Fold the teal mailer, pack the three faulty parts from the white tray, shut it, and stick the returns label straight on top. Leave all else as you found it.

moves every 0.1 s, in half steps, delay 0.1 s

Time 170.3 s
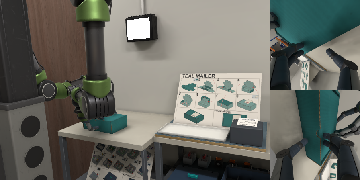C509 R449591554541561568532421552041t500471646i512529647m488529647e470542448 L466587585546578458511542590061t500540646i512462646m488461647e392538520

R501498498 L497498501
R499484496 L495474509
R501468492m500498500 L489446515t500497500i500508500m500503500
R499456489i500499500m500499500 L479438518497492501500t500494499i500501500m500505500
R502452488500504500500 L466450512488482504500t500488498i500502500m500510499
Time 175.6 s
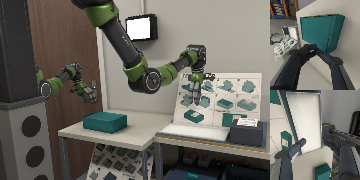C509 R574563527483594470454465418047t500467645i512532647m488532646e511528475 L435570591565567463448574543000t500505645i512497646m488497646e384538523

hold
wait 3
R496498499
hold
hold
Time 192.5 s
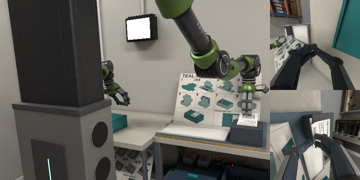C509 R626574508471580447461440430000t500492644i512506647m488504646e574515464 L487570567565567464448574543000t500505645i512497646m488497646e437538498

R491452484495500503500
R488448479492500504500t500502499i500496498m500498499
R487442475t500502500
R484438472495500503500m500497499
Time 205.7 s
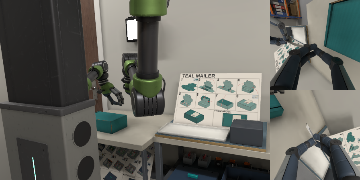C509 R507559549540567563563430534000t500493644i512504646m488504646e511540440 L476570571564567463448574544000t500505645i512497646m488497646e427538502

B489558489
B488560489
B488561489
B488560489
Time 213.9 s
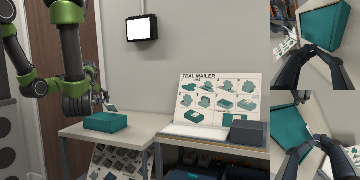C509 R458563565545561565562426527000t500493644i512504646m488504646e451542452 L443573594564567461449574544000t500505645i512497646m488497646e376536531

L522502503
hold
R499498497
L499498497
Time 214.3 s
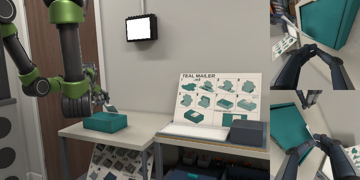C509 R458564565544560567561425526000t500493644i512504646m488504646e452542449 L447573595565566463449574543000t500505645i512497646m488497646e379535533

hold
hold
L499498496
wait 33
R503506497499502502500
R505512497500504506500
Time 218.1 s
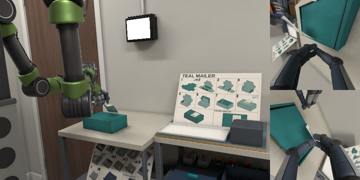C509 R458564565545560567561425526000t500493644i512504646m488504646e452542449 L447573595565566463449574543000t500505645i512497646m488497646e379535533

R505516497500504506500
R503514497 L504500493
R497516491 L527506471
R491518484 L552514446
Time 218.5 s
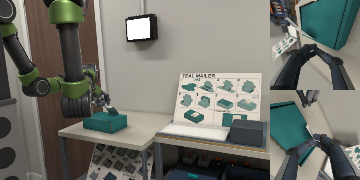C509 R459567565544561566564427525000t500493644i512504646m488504646e452542449 L447573595565566463449574543000t500505645i512497646m488497646e379535533

R487520481 L569520426
R487522481 L570522424
R490522486 L555524443
R491522489 L536530463
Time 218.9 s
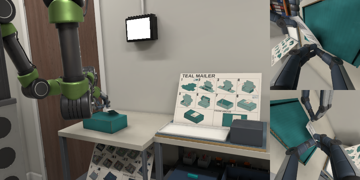C509 R457570562544561566564427525000t500493644i512504646m488504646e452542446 L458577584565566463449574543000t500505645i512497646m488497646e380537527

L520532479500500500500
R497506497i500499500m500497499 L511532487
R500498500t500501500m500499500 L507520492
R503496499t500499500i500501500m500501500 L501510496
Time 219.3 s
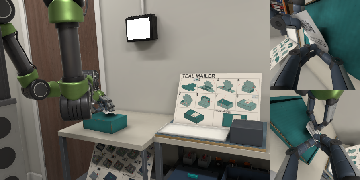C509 R456573561544561566564427525000t500493644i512504646m488504646e452542444 L463582579565566463449574543000t500505645i512497646m488497646e381537525

R503494499t500498500i500502500m500502500
R504494499t500500499i500500499m500500499 Lt500498499i500503498m500503498
R504492501t500499500i500501500m500501500 Lt500501500i500502499m500502499
Rt500495500i500508500m500507500
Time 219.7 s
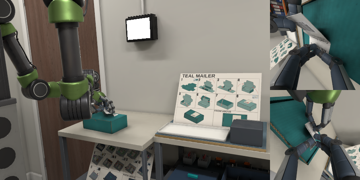C509 R457573561544561566564427525000t500491645i512505646m488505646e452542445 L463583579565566463449574543000t500504644i512497646m488497646e381537525

R503494499500502500500t500489500i500512500m500511500 Lt500501500
Rt500489500i500510501m500510501
Rt500490500
Rt500493501i500503501
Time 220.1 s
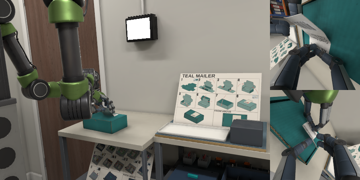C509 R457572561545561565564427525014t500483645i512514646m488514646e452542445 L463583579565566463449574543000t500504644i512497646m488497646e381537525

Rt500495501
Ri500501500
hold
Rt500499501
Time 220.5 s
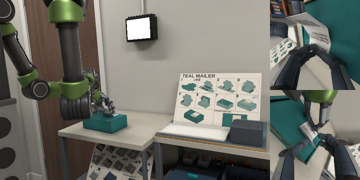C509 R458572561545561565564427525021t500477645i512516647m488516647e452542445 L463583579565567463448574543000t500504644i512497646m488497646e381537525

R496502499
R494508494t500501501
R491518489t500501500
R490524486t500501500
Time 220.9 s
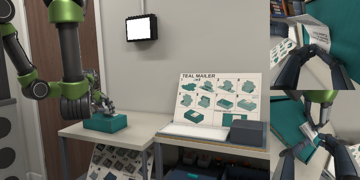C509 R457573561545561565564427525021t500478646i512516647m488516647e452542445 L463583579565567463448574543000t500504644i512497646m488497646e381537525

R490526486t500501500 L499500497
R492526487t500501500 L495502490
R492526487t500501500 L489502484
R495518490t500501500 L485504476
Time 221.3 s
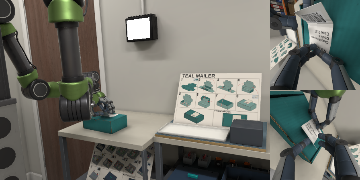C509 R456577559545561565564427525020t500479646i512516647m488516647e452543442 L463583579565567463449574543000t500504644i512497646m488497646e381537525

Rt500501500 L483504475
L485506476
R501500498 L487508481
R497500495 L490510486m500501500
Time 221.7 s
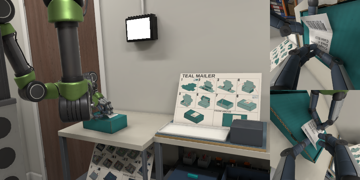C509 R455580558544561566564427525019t500480646i512516647m488516647e452543441 L461584575565567463449574543000t500504644i512497646m488497646e378539522

R493500489 L495512490
R491500484 L496512492t500502501
R489498482 Li500502499m500502499
R487496481t500502499
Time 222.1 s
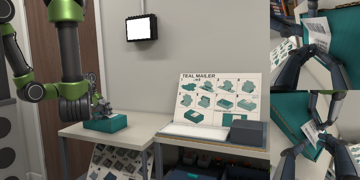C509 R454580557545561565564427525020t500479646i512516647m488516647e452543440 L460584574565567464448574544000t500502643i512496646m488496647e377539520

R486496478t500503498 Lt500504501
R480496470t500504498
R477496463
R482494466t500505498
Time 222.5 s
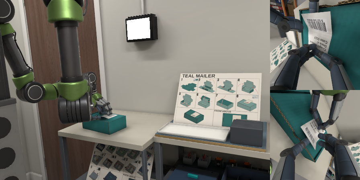C509 R452580554545561566564427524021t500478647i512516647m488516647e453543437 L460584573565567464448573543000t500501642i512495647m488495647e377539520

R489496482 Li500502499
Rt500501500 Lm500502499
Rt500500501
hold
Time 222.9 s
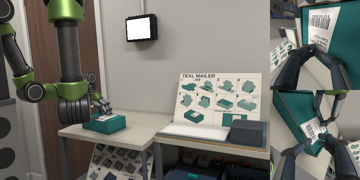C509 R450579550545561566564427524016t500483645i512516647m488516647e454542434 L460584573565567464448573544000t500501642i512495646m488495647e378539520

hold
hold
R499500502
hold
Lt500505502
R497500501
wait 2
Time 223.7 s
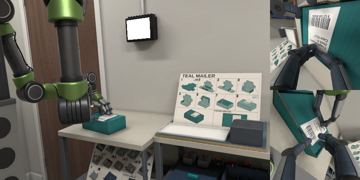C509 R450579550545561566564427525017t500482646i512516647m488516647e453542434 L460584573565567464448573544000t500501642i512495646m488495646e378539520

R500500500
R495502490
R486506474
R477516467498496493500
R480530472493490483500
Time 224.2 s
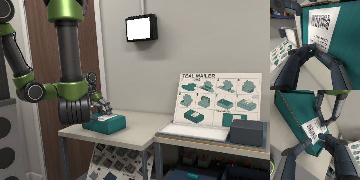C509 R449580549545561565564427524017t500482646i512516647m488516647e454542433 L460584573565567464448573544000t500501642i512495646m488495646e378539520

R484540484487486475500
R487546489485486470500
R488548492484486467500t500503499i500498499m500498499
R489546494486484468500t500506498i500496499m500496499
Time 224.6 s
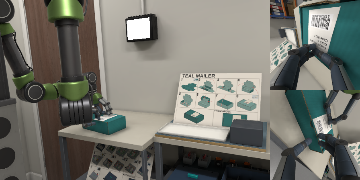C509 R445586545548559565552421533017t500482646i512516647m488516647e455542432 L460584573565567464448573544000t500501642i512495646m488495646e378539520

R494540498487486475500t500502500i500499500m500499500 L496508494498504499500m500501500
R503530505t500503499i500497499m500497499 L492504487498510499500
R507516511t500498501i500501501m500501501 L487502477498514499500t500505501
Rt500502500i500498500m500498500 L481500468498514499500
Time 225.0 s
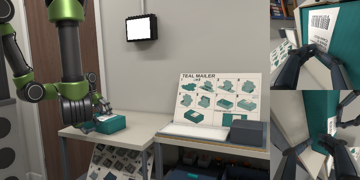C509 R445594544552556565535417543011t500486645i512514646m488514646e454543436 L460584573564567463449573545000t500502642i512495646m488495647e378539520

Rt500505498i500496499m500496499 L477500463i500501500
Rt500499500i500499500m500499500 L473502461i500501500m500501499
R499500496t500498501m500501501 L472504463
Ri500502501m500502501 L472504463m500501500
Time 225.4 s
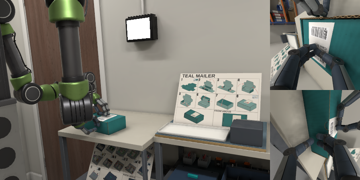C509 R445594545552556565535417543005t500489644i512512646m488511646e453543437 L456584568561567459452573548000t500504643i512496646m488496646e375540517

L472504463t500502501m500501500
Rm500501500 L472504463
L472504463i500501500
L470504463
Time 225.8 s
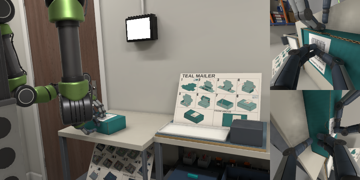C509 R445595545552556565535417543010t500485646i512513647m488513647e453543436 L452584562561567459452573548000t500504642i512496646m488496646e370542511

R492492491 L474490470t500504502i500499500m500499500
R480478477 L478466484t500511503i500491501m500491501
R477464463t500495500i500506500m500505500 L473448506501500498500t500511502i500489501m500489501
R485452457498500499500 L454444523505500497500t500518501i500481500m500481500
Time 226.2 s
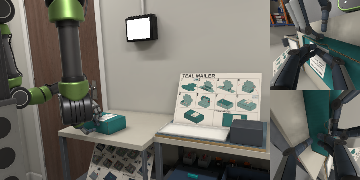C509 R444593544552556565535417543011t500485646i512513647m488514647e454543436 L447582557561567458452574547000t500508644i512494646m488494646e366542506

R503442454t500493500i500507500m500507500 L433450537508500496500t500506500i500492500m500492500
R521434456497500501500t500488500i500512500m500512500 L417454546510500495500t500510500i500488500m500489500
R531430458t500493500i500506500m500507500 L409458550512500496500t500505500i500494500m500495500
R536428457t500488500i500512500m500512500 L407458551514500496500t500513500i500487500m500487500
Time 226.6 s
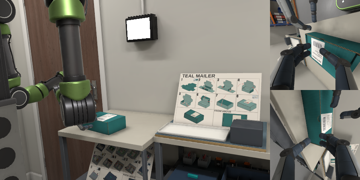C509 R444584536552557564535418544026t500478646i512521647m488521647e457542430 L437573563563567461453573550024t500521645i512480647m488480647e364542505

R537426458497502501500t500496500i500505500m500505500 L407458551514500496500t500506500i500494500m500494500
R537426458t500489500i500512500m500512500 L407458551512500496500t500511500i500488500m500488500
R530440466t500483500i500517500m500517500 L425468540510500495500t500516500i500484500m500483500
R518466479t500483500i500517500m500517500 L456480523t500517500i500483500m500482500
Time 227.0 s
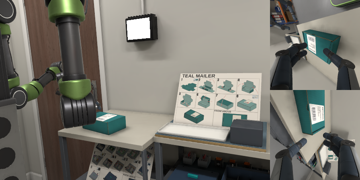C509 R450570529551558563537419545046t500468646i512531647m488531647e459541423 L420565573565568467455570556045t500532645i512469647m488470647e363542505

R505488491500500500500
R501498498
L501500498
hold
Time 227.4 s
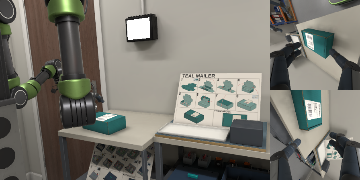C509 R453566526551559563537419546079t500451646i512547647m488547647e459541421 L414563576566568469456569558078t500548645i512453647m488453647e362542506

hold
R499498497
R499498496
hold
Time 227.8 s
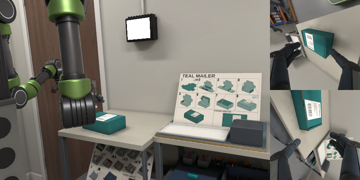C509 R453566526551559563537419546080t500451646i512548647m488548647e459541421 L415563576566568469456569558079t500549645i512453647m488452647e362542506

hold
hold
hold
hold
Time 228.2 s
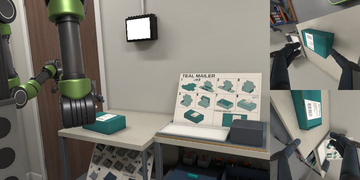C509 R453566526551559563537419546080t500451646i512548647m488548647e459541420 L415563576566568469456569558079t500549645i512453647m488452647e362542506

done
